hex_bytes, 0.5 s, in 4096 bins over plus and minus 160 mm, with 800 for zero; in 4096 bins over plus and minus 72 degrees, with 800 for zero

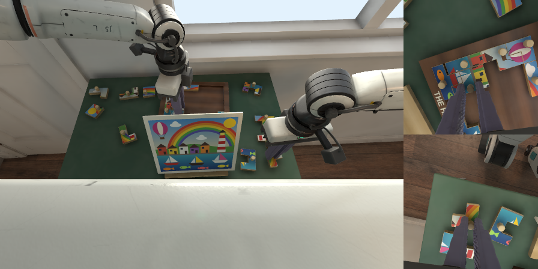R 201 486 195, 0 100 0, -99 0 -13, 10. L -70 472 343, 0 100 0, 20 0 98, 18. Base. Head 0 62. Camera 521, 0 88 47, 100 0 0

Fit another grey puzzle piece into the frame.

54477B6117FD807A45FFF99F7D07677FF8147ECC99800800800800800
